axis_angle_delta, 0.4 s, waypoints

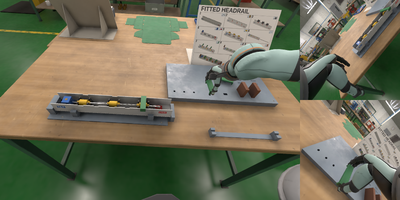R 452 -394 86, 0 -1 -100, 94 -34 0, 58, tips 12 5 104, 20 75 105, 5 76 105. L 423 337 132, 0 0 -100, -91 42 0, 48, tips 13 2 104, 12 -80 105, 5 -36 62. Base. Head -18 42. Camera 144 -26 465, 61 -23 -76, -30 -95 4

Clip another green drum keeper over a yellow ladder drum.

right position: 2.5 15.2 -0.1; rotation: 0.94 0.25 0.22 0.3; gripper: 4.3; thumb: 0.3 3.2 -0.6; index: -0.1 -1.7 -0.1; middle: -0.1 -1.6 -0.3
left position: 0.0 0.0 0.0; gripper: 4.7; thumb: 0.0 0.0 0.0; index: 0.0 0.0 -0.1; middle: 0.0 0.0 -0.1
base: 0.0 0.0 0.0
